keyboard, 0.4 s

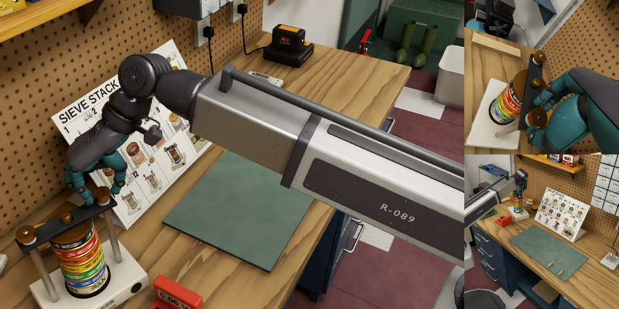R -228 554 562, 1 100 1, -94 2 -35, 31, tips 15 25 122, 24 71 123, 6 71 123, -9 31 76, -18 32 68. Base. Camera 794, 0 64 77, 100 0 0

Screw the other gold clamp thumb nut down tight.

> q11 x10 thumb 0 5 0 index 0 -6 0 middle 0 -5 0 ring 0 1 2 little 0 0 2
